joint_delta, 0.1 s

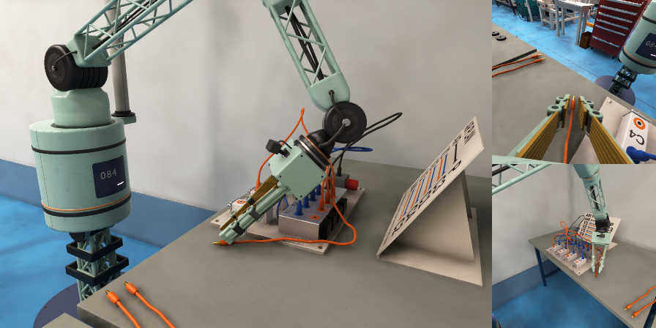R joints 0 60 90 -24 71 -16, 692 -129 841, -59 -38 -71, -54 84 0, 22. Torso joints 155. Base. Camera 1077 -735 1208, -48 83 -29, 87 50 0

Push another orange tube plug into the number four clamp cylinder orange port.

R500505501499491503500 B500500500
